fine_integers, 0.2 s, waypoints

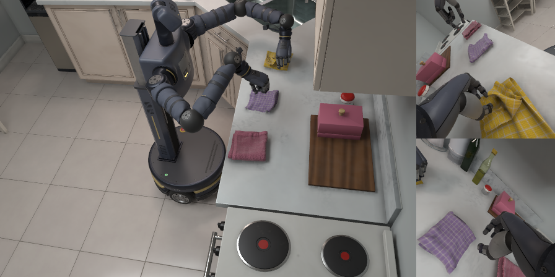R 525 -152 1037, 5 1 -100, 99 12 5, 12, tips 15 28 125, 15 66 126, 7 44 74, -10 40 66, -22 39 60. L 575 171 926, 0 2 -100, 0 100 2, 7, tips 15 -31 124, 15 -63 125, 6 -43 75, -10 -40 66, -22 -39 59. Base. Camera 714 -1357 2196, -24 60 -77, 96 24 -11
52495,-15220,103708,20607,23226,633,1235,1492,2761,12453,1543,6600,12556,667,4393,7389,-994,4010,6590,-2153,3908,5952,57465,17061,92591,35,31380,369,709,1501,-3096,12416,1528,-6266,12492,644,-4344,7451,-978,-4041,6582,-2163,-3864,5932,0,0,0

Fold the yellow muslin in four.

52515,-15146,103749,20714,23125,595,1274,1486,2687,12467,1506,6624,12554,664,4398,7404,-995,4015,6596,-2099,3894,5957,57562,17498,92191,46,31426,8,4906,1491,-76,12323,1472,-8824,12452,636,-4334,7362,-982,-4032,6585,-2117,-3912,5962,-47,0,9
